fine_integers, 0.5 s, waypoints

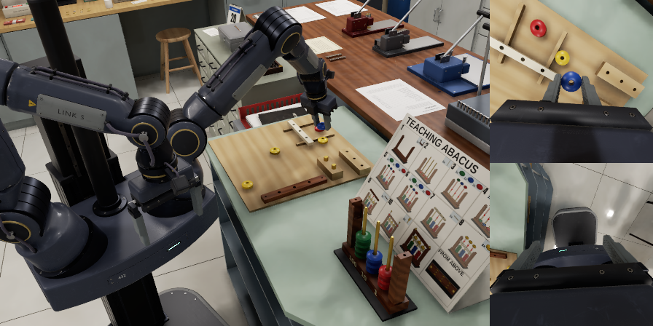R 308 16 1040, 0 0 -100, 0 -100 0, 110. L 43 731 850, -3 25 -97, 99 12 0, 35. Base. Camera 927 -244 1613, -67 48 -57, 63 77 -9
30811,1609,103962,31389,-1,-24,11000,4284,73137,84965,-19551,-22003,-2449,3468,0,0,0

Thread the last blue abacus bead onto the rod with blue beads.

30838,1538,103977,31399,0,-21,11000,12909,68289,87178,-23574,-18237,-2840,2470,3,0,-2
